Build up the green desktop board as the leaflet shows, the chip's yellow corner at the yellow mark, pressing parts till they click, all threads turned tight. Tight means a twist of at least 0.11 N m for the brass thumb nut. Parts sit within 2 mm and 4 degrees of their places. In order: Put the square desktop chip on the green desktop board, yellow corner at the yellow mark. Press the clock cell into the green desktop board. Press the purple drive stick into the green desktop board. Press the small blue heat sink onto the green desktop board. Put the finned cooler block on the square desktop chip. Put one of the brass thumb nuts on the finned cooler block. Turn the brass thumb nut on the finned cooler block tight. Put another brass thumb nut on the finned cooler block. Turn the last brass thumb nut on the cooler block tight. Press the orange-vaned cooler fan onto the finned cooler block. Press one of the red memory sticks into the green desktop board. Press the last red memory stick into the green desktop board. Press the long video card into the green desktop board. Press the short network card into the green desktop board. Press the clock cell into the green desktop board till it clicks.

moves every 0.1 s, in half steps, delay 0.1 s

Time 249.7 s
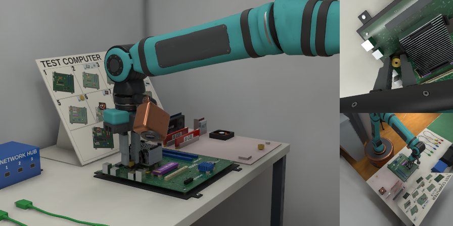C512 R479588510500600500585500553016

R503496500500622500500
R503496500500624500500
R503496500500624500500
R503496500500624500500
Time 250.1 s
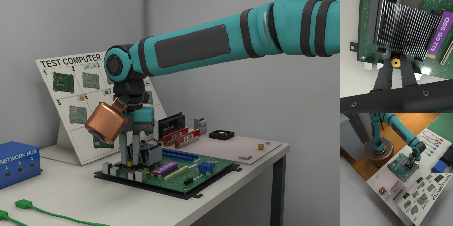C512 R479588510500600500598500480016

R503496500500624500500
R503496500502624501500
R503496500502624501500
R503496500502624501500
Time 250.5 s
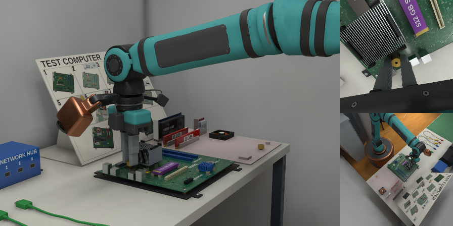C512 R479588510500600499555499416016

R503496500502624501500
R503496500503624500500
R503496500501624498500
R503496500501624498500
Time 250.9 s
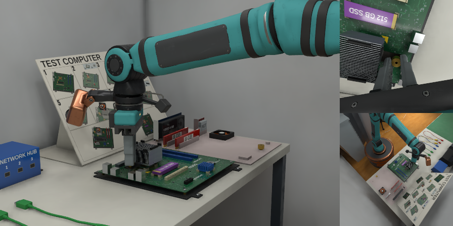C512 R479588510500600499480499402016

R503496500501622498500
R503496500503622500500
R502496501501624498500
R502496501501624498500
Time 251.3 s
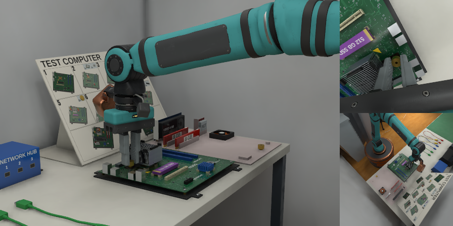C512 R479588510500600500417499445016

R503496500501624498500
R503496500501624498500
R503496500501624498500
R503496500501624498500
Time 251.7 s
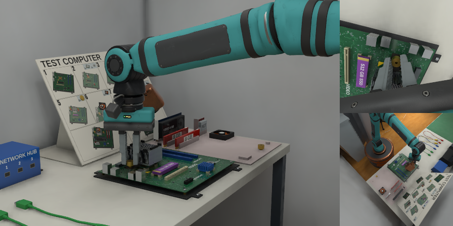C512 R479588510500600500402500520016

R503496500500624500500
R503496500500624500500
R503496500500624500500
R504496501498624499500
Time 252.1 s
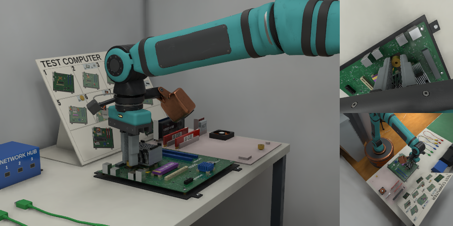C512 R479588510500600500445500583016

R503496500498624499500
R503496500498624499500
R503496500500616500500
R503496500500580500500
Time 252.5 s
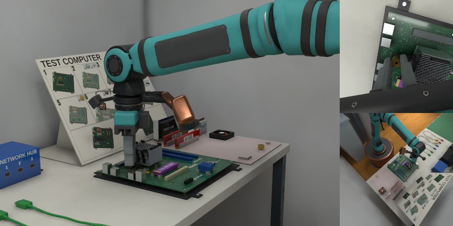C512 R479588510500600500520500598016

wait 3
R503496500500500500500
hold
hold
R503496500500500500510
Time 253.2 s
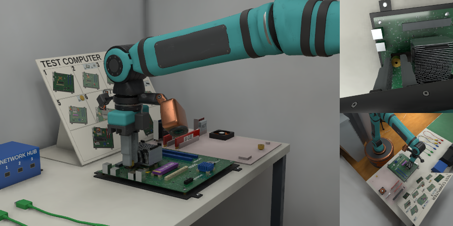C512 R479588510500600500544500590016

R503496500500500500507
R503496500500492500500
R503498500500456500500
R503498500500414500500
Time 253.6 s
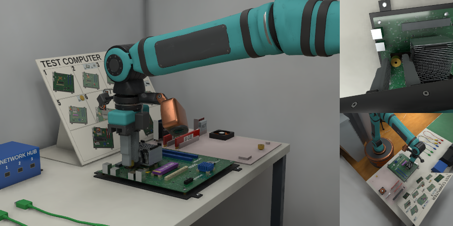C512 R479588510500600500543500590023

R503498500500386500500
R501496498500378500500
R501496498500376500500
R501496498500376500500
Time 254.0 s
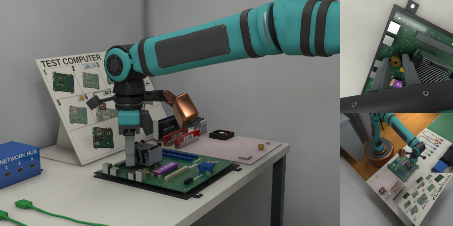C512 R479588510500600500484500599023

R504498498502376501500
R504498498502376501500
R504498498502376501500
R503496500500376500500
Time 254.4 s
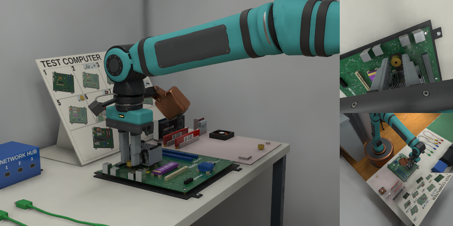C512 R479588510500600500419500558023

R503496500500376500500
R503496500500376500500
R501498498500376503500
R501498498500376503500
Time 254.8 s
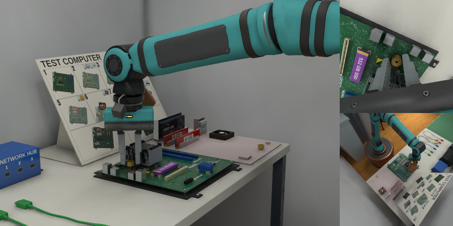C512 R479588510501600500401501483023

R503496500499376502500
R503496500500376500500
R503496500500376500500
R503498500499376502500
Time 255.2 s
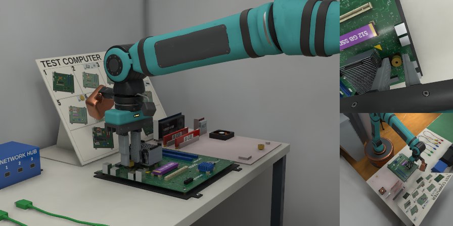C512 R479588510501600500442500418023

R503496500499376502500
R503498500499376502500
R501496498499376502500
R501498498500376500500
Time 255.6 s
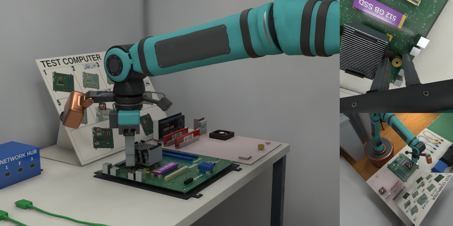C512 R479588510500600500517500401023

R503496500500376500500
R503498500500376500500
R503496500500376500500
R503498500498376499500
